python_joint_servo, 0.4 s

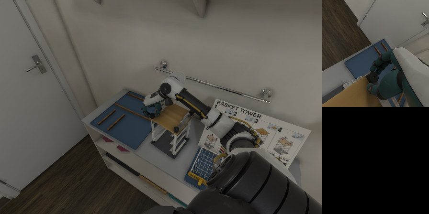R joints 11 51 106 70 -78 -25, 457 -383 251, 0 -1 -100, 77 63 -1, 27, tips 14 26 124, 24 67 125, 6 68 126, -10 41 58, -22 41 53. Torso joints 459. Base. Head -43 43. Camera 51 -63 786, 53 -50 -68, -68 -73 0
arm.servo_j([0.195, 0.893, 1.849, 1.218, -1.354, -0.437])
arm.gripper.move(0.027)
arm.move_thumb(0.014, 0.026, 0.124)
arm.move_index(0.024, 0.067, 0.125)
arm.move_middle(0.006, 0.068, 0.126)
arm.move_ring(-0.010, 0.041, 0.058)
arm.move_little(-0.022, 0.041, 0.053)
torso.move(0.459)
base.move(0.000, 0.000, 0.000)
head.move(-0.751, 0.750)

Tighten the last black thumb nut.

arm.servo_j([0.413, 0.791, 1.610, 1.387, -1.687, -0.983])
arm.gripper.move(0.005)
arm.move_thumb(0.015, 0.036, 0.122)
arm.move_index(0.023, 0.062, 0.124)
arm.move_middle(0.006, 0.060, 0.124)
arm.move_ring(-0.010, 0.041, 0.066)
arm.move_little(-0.021, 0.039, 0.059)
head.move(-0.749, 0.748)
